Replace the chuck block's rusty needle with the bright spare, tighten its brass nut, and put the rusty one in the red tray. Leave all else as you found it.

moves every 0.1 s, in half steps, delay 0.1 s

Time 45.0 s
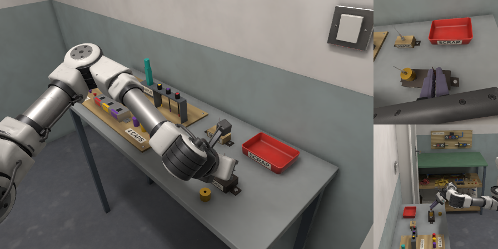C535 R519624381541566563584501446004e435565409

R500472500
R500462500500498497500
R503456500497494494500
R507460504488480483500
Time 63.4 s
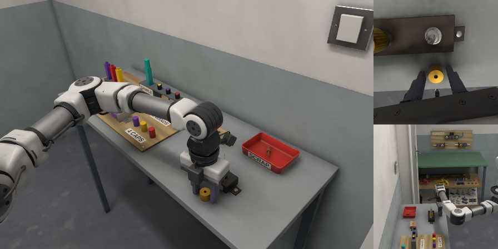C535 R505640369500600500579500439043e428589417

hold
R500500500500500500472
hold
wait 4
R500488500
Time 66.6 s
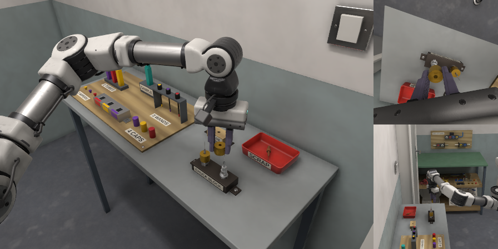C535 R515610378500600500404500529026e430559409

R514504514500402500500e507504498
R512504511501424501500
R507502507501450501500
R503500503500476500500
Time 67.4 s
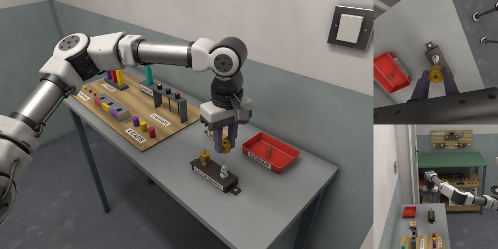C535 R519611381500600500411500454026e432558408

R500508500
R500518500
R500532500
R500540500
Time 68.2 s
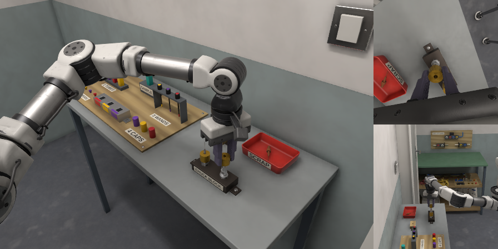C535 R519622381500600500411500454026e432563410

R500524500
R500522500
R501518501
R500514500
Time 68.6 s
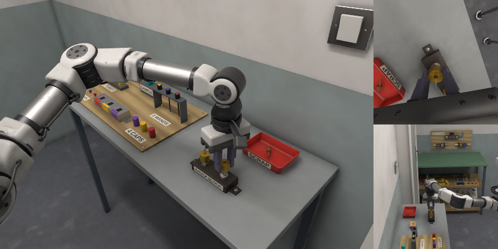C535 R519627381500600500411500454026e433565411

hold
hold
R500504500499534499500
R501504501499572499500
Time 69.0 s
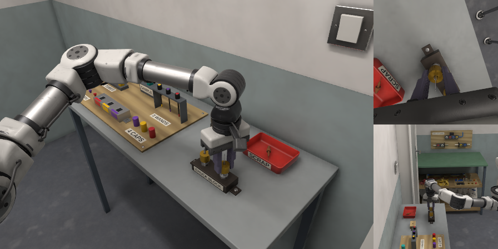C535 R519628381500600500411500454026e433566411

R501504501499602499500
R501504501499614499500
R500504500499620499500
R500504500499620499500
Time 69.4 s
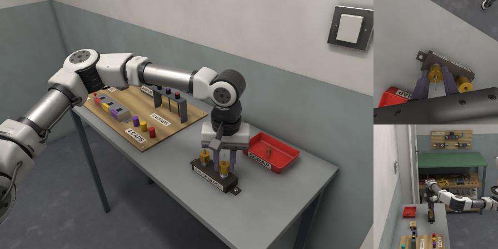C535 R519628381500600501403500524026e433569412

R500504500499622499500
R500502500499622499500
R500502500499622499500
R500502500499622499500e499532507
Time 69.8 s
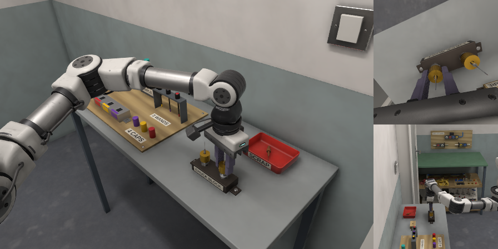C535 R519628381500600501452499588026e433573412

R500502500497622500500
R501502501497620500500
R500502503497620500500
R500502503497620500500
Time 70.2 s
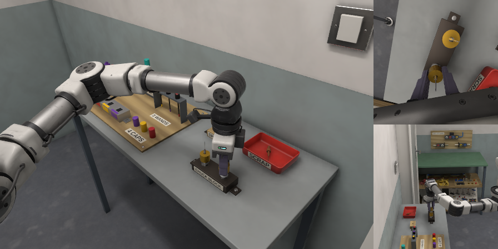C535 R519628381500600501534499594026e434578413

R500502503497620500500
R500502503497620500500
R500502503497620500500
R500502503497620500500
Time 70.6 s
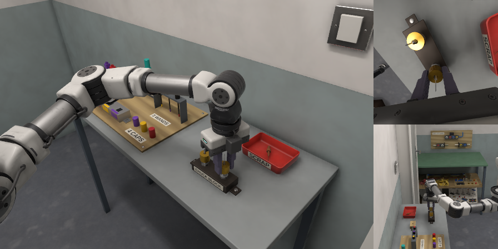C535 R519628381500600501592499538026e434580414

R500502503500620500500
R502502504500620500500
R502502504500620500500
R502502504500620500500
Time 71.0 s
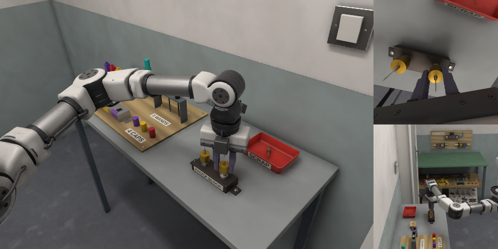C535 R519629381500600500590500457026e434583414

R502502504499622499500
R502502504499620499500
R502502504499610499500
R503502503499592499510
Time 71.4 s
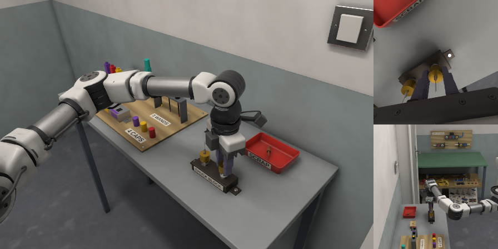C535 R518629381500600500529500404026e435584414

R503502503499556499500
R503502503499524499500
hold
hold
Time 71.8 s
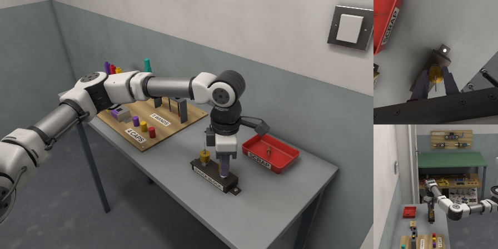C535 R519629381500600501495501400035e435585414

hold
R499500499500492500500
R500500500500464500500
R500500500500430500500
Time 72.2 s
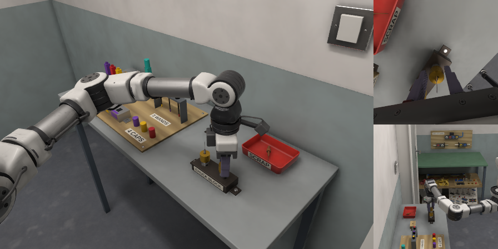C535 R519629381500600500499500400036e435585414

R500500500500402500500e500498500
R500500500501388501500
R500500500500382503500
R500500500499380501500
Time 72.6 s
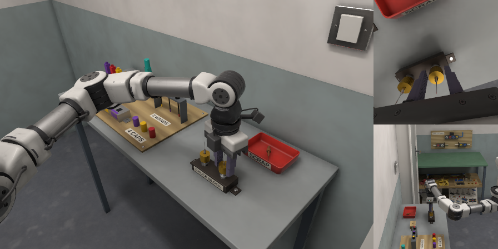C535 R519629381500600501562500422036e435584414

R500500500500380500500
R500500500500380500500e497492500
R500500500500380500500
R500500500500380500500
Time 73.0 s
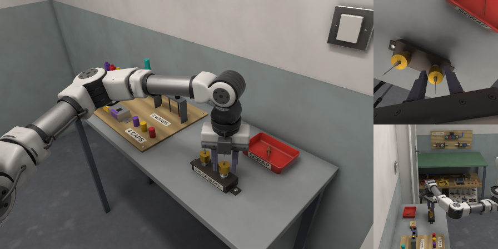C535 R519629381500600500599500484036e434582414

R500498500501380501500
R500498500501380501500e501492499
R500500500500380500500
R500502500500380500500
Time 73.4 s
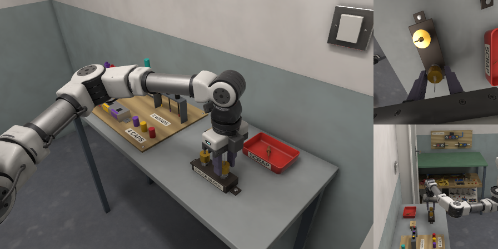C535 R519629381500600501571499570036e434580413

R500500500500380500500
R500500500500380500500
R500500500500380500500
R499500499499380501500
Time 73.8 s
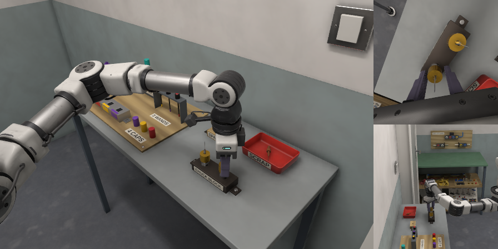C535 R519629381501600500496500600036e434577413

R500498500499380501500
R500498500500380500500e500486497
R500500500501380501500
R500502500501380501500
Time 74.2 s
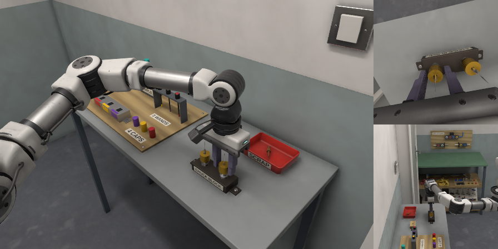C535 R519629381500600500430500572036e433573413

R500500500501380501500
R500500500500382500500
R500500500500390500500
R500500500500406500500e497486497
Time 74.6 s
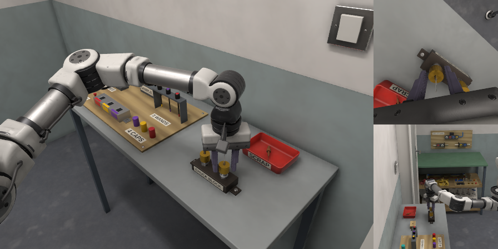C535 R519629381500600500401500487036e433569412

R500498500500444500500
R500500500500478500500
hold
R500500500499500501477
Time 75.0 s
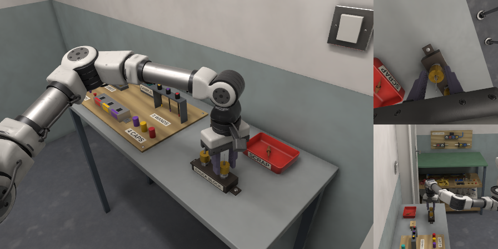C535 R519629381501600500411501454036e432567411

hold
R500500500500500500500
hold
hold
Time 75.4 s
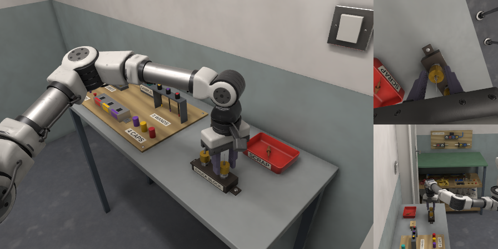C535 R519629381500600500411500454030e433567411

hold
hold
hold
R501500501500536500500
R501500501500572500500
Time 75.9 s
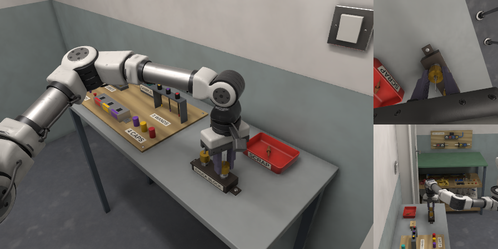C535 R519629381500600500411500455026e432567411

R501500501499602499500
R501500501499614499500
R501500501500620497500
R501500501500620497500
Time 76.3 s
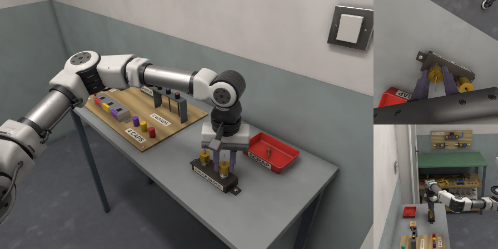C535 R519629381500600500401500514026e433570412

R501500501499620499500
R501500501499620499500
R501500501499620499500
R501500501497620497500
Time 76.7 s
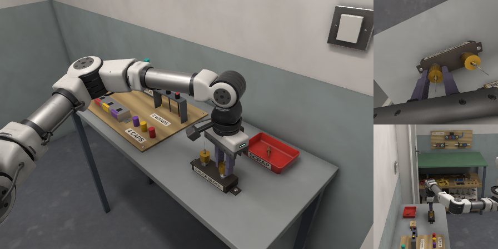C535 R519629381499600501453499588026e434574413

R500500503497620497500
R500500503499620499500
R500500503499620499500
R500500503497620500500
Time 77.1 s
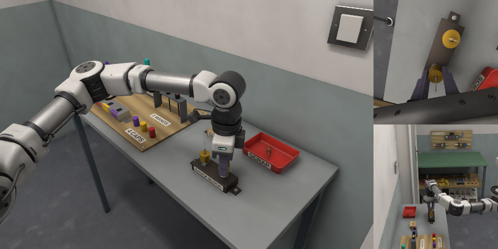C535 R519629381500600501534499594026e434577413

R500500503497620500500
R500500503497620500500
R500500503497620500500
R500500503497620500500
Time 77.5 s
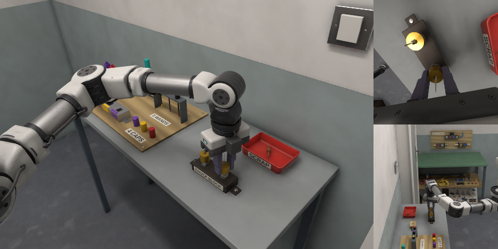C535 R519629381500600501593499538026e434580414

R500500503499620499500
R502500504499620499500
R502500504500620500500
R502500504499620499500e501520501
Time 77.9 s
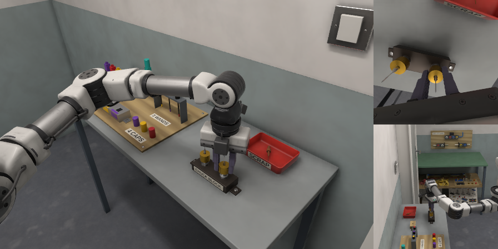C535 R519629381500600500590500456026e434582414

R502500504499620499500
R502500504499618499500
R503500503499608499500
R503500503499592499510
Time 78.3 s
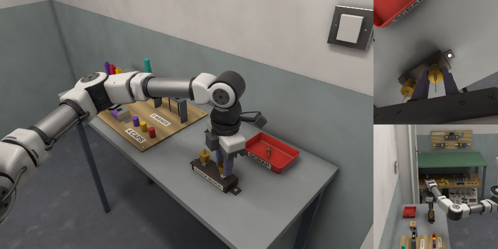C535 R518629381500600500529501404026e435585414

R503500503499556499500
R503500503499522499500
R503500503499504499500
hold
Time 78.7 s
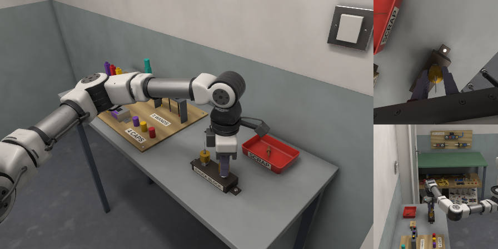C535 R519629381500600501495501400033e435586414

hold
R499500499500494500500
R500500500500464500500
R500500500500430500500
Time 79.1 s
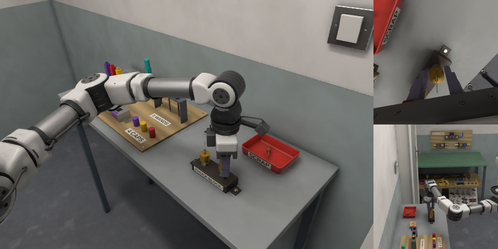C535 R519629381500600500498500400036e435586414

R500500500500402500500
R499500499500388500500
R500500500500382500500
R500500500499380501500e500498500
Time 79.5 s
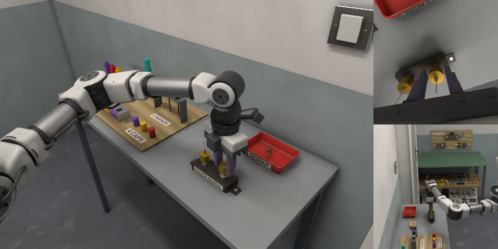C535 R519629381501600500562500422036e434584414

R500500500499380501500
R500500500499380501500
R500500500501380501500
R500500500501380501500
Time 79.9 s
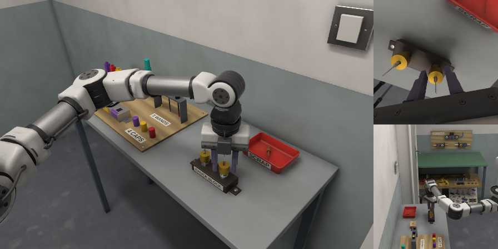C535 R519629381500600500600500494036e434583414

R500500500501380501500
R500498500500380500500e497494500
R500498500500380500500
R500500500500380500500
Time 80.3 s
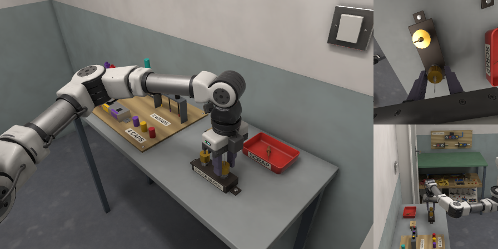C535 R519629381500600500572500570036e434580414

R500500500500380500500
R500500500500380500500
R500500500500380500500
R500500500499380501500
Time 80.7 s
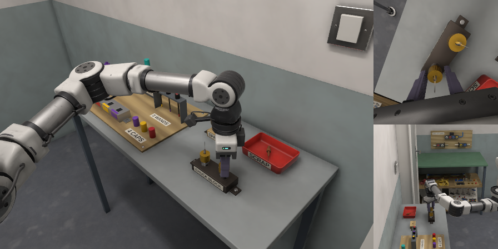C535 R519629381501600500496500600036e433577413

R500502500500380503500e500486497
R500500500501380501500
R500500500501380501500
R500500500500380500500e497484497
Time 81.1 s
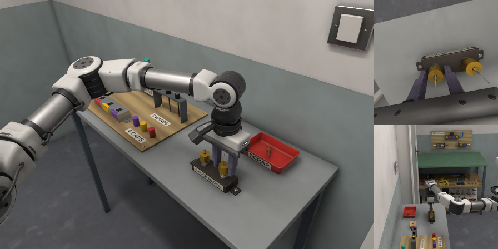C535 R519629381500600500423500564036e433574413

R500500500500380500500
R499500499500382500500
R500498500501390501500
R500500500501406501500
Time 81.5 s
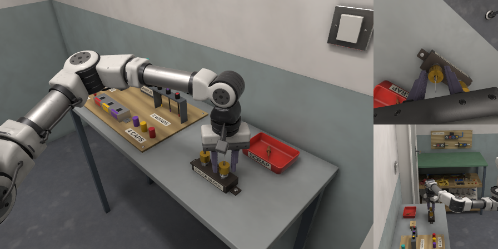C535 R519629381500600500400500497036e433570412

R500500500500442500500
hold
hold
R501500499499500501477
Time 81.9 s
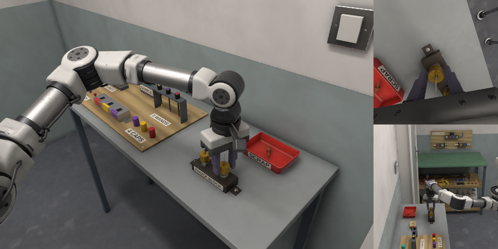C535 R519629381500600500411501454036e432567411

hold
R500500500500500500500
hold
hold
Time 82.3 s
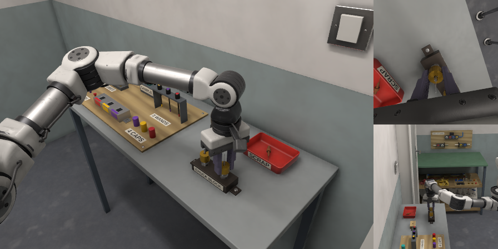C535 R519629381500600500411500454027e433567411

hold
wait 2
R501500501500536500500e502514504
R501500501500574500500
R501500501499602499500
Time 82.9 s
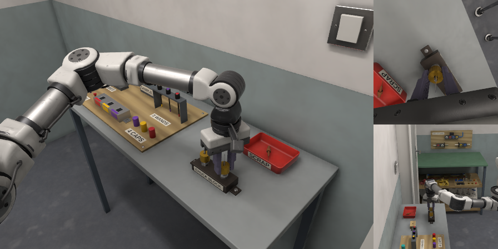C535 R519629381500600500405500468026e433568411

R501500501499612499500
R501500501500618497500
R501500501500620497500
R501500501499622499500
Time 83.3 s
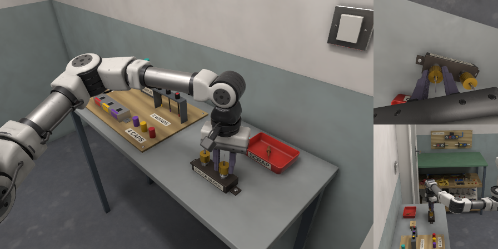C535 R519629381500600500410499543026e433572412

R501500501499620499500
R501500501499620499500
R501500501497620497500
R501500501497620497500
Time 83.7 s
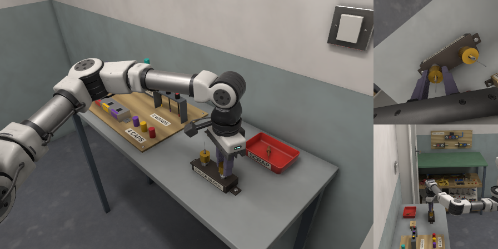C535 R519629381499600501472499596026e434575413

R501500501497620497500
R501500501499620499500
R501500501497620500500
R501500501497620500500
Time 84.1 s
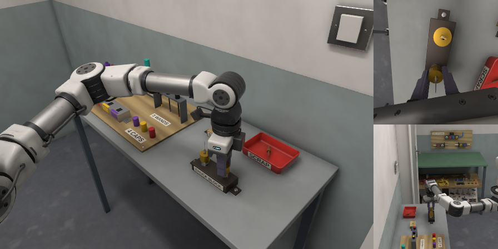C535 R519629381500600501553499585026e434578413

R501500501497620500500
R500500503497620500500
R500500503497620500500
R500500503497620500500e501520501
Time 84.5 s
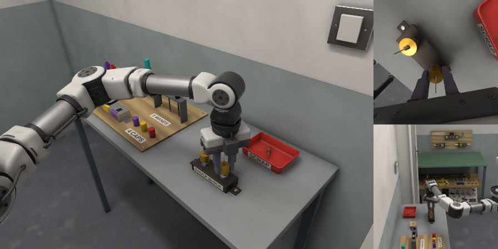C535 R519629381500600501596499528026e434581414

R501500501499620499500
R501500501499620499500
R501500501500620500500
R500500503499620499500
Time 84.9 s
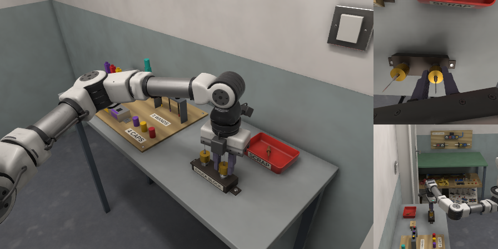C535 R519629381500600500579500439026e435584414

R500500503499618499500
R500500503499610499500
R501500501499594499510
R501500501499558499500
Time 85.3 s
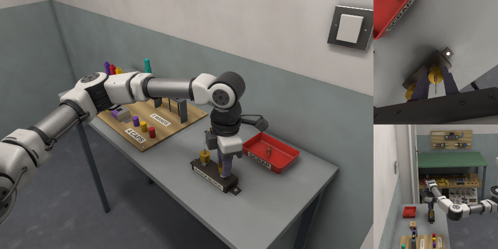C535 R519629381500600501521500402026e435585414

hold
hold
hold
R500500500
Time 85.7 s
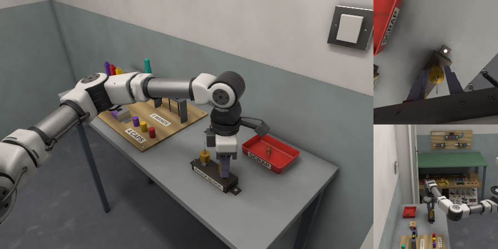C535 R519629381500600500495500400036e435586414

R500500500500494500500
R500500500500464500500
R500500500500430500500
R500500500501402501500
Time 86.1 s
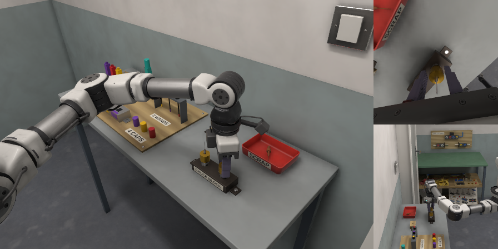C535 R519629381501600500511500401036e435586414

R500500500500388503500e500498500
R500500500499382501500
R500500500500380500500
R500500500501380501500
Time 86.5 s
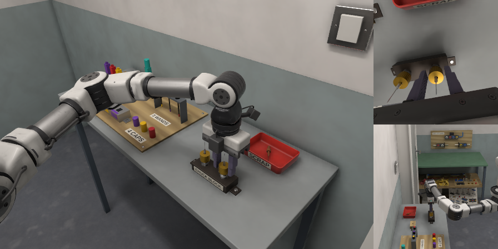C535 R519629381500600500570500429036e435585414

R500500500500380500500
R500500500500380500500
R499500501500380500500e497492500
R500498500500380500500
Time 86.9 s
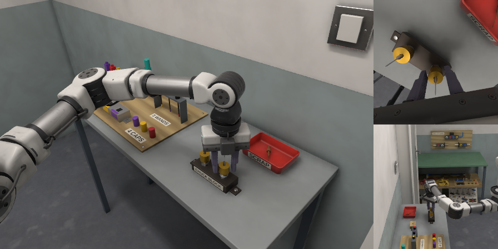C535 R519629381500600500600500504036e434582414

R500500500500380500500
R500500500500380500500
R500500500499380501500e501492499
R500500500499380501500
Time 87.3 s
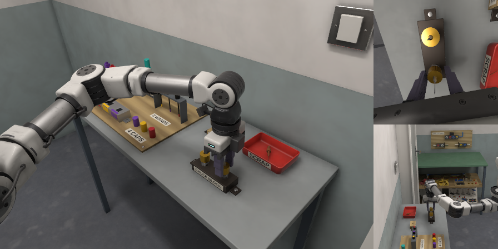C535 R519629381501600500564499577036e434580414

R500500500501380501500
R500500500501380501500
R501500499500380500500
R500500500500380500500e499490499
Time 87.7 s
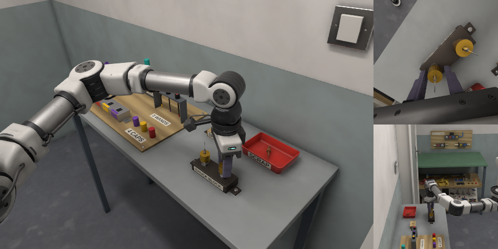C535 R519629381500600500485500599036e434577413

R500500500500380500500
R500500500500380500500
R500500500501380501500
R499500499500380503500
